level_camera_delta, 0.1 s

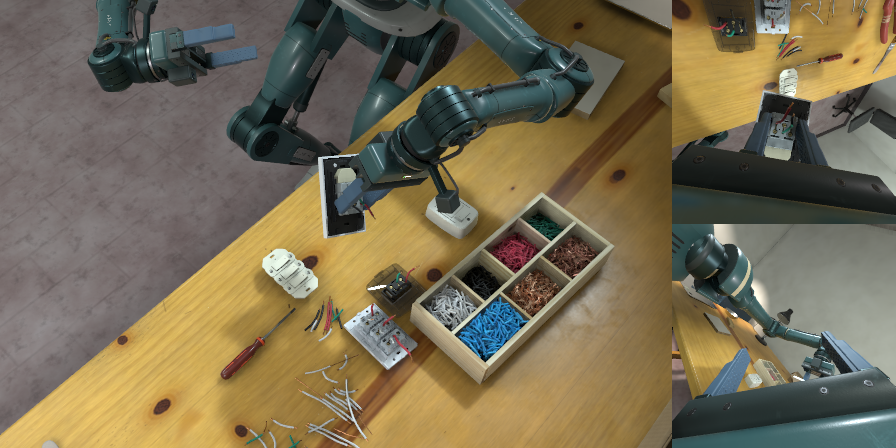R -150 807 891, 97 -23 1, -20 -84 -51, 100. L 27 886 651, -53 85 -1, -74 -47 -47, 36. Camera 1835, 0 82 57, 100 0 0

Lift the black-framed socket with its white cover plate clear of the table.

R503501499498499488500 L476480545508508517464
